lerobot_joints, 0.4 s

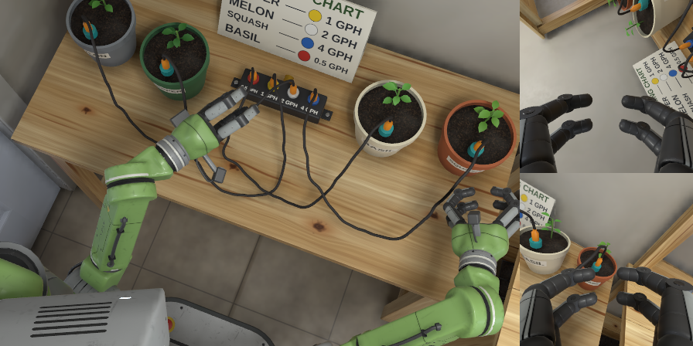R joints 47 -20 69 81 74 -94 53, 549 -445 1046, 92 5 -39, 23 -87 44, 26, tips 18 -21 130, 18 21 130, -18 21 131, -18 -20 131. L joints -16 -22 49 120 35 -73 -13, 532 11 1148, 87 -48 -7, 15 40 -90, 35, tips 18 26 130, 18 -25 131, -18 -26 131, -18 25 131. Torso joints 632. Base. Camera 102 -175 2226, 27 10 -96, 36 -93 0
{"right_j1.pos": 47.5, "right_j2.pos": -20.0, "right_j3.pos": 69.1, "right_j4.pos": 80.8, "right_j5.pos": 74.4, "right_j6.pos": -93.7, "right_j7.pos": 52.6, "right_grip.pos": 20, "right_thumb_x.pos": 18.3, "right_thumb_y.pos": -20.7, "right_thumb_z.pos": 130.4, "right_index_x.pos": 18.4, "right_index_y.pos": 20.8, "right_index_z.pos": 130.4, "right_middle_x.pos": -18.4, "right_middle_y.pos": 20.5, "right_middle_z.pos": 130.6, "right_ring_x.pos": -18.4, "right_ring_y.pos": -20.3, "right_ring_z.pos": 130.6, "left_j1.pos": -15.6, "left_j2.pos": -22.4, "left_j3.pos": 49.1, "left_j4.pos": 120.4, "left_j5.pos": 35.4, "left_j6.pos": -72.8, "left_j7.pos": -13.1, "left_grip.pos": 28, "left_thumb_x.pos": 18.0, "left_thumb_y.pos": 25.8, "left_thumb_z.pos": 130.4, "left_index_x.pos": 18.4, "left_index_y.pos": -25.2, "left_index_z.pos": 130.7, "left_middle_x.pos": -18.4, "left_middle_y.pos": -25.6, "left_middle_z.pos": 130.5, "left_ring_x.pos": -18.4, "left_ring_y.pos": 25.3, "left_ring_z.pos": 130.7, "t1.pos": 631.9, "forward.pos": 0.0, "left.pos": 0.0, "turn_left.pos": 0.0}

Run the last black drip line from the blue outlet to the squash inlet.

{"done": true}
